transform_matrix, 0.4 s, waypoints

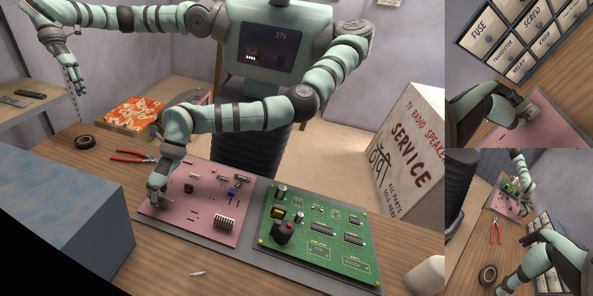R 400 -501 201, -1 0 -100, 51 86 0, 81, tips 13 -10 103, 18 89 104, 3 90 105. L 566 -136 51, 0 0 -100, -100 -1 0, 11, tips 13 -27 105, 20 -50 106, 5 -51 105. Camera 888 86 525, -76 -18 -62, -32 94 11
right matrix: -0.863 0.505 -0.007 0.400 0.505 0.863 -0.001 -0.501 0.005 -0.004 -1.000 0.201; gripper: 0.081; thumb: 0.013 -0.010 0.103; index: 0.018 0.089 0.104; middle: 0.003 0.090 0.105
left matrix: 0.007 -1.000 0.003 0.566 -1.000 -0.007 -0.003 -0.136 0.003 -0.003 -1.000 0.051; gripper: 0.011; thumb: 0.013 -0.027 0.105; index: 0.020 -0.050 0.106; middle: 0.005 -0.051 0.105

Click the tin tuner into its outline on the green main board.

right matrix: -0.859 0.513 0.000 0.399 0.513 0.859 0.000 -0.500 0.000 0.000 -1.000 0.202
left matrix: -0.002 -1.000 0.008 0.563 -1.000 0.002 0.000 -0.127 0.000 -0.008 -1.000 0.091; gripper: 0.000; thumb: 0.014 -0.041 0.100; index: 0.018 -0.041 0.102; middle: 0.005 -0.044 0.102
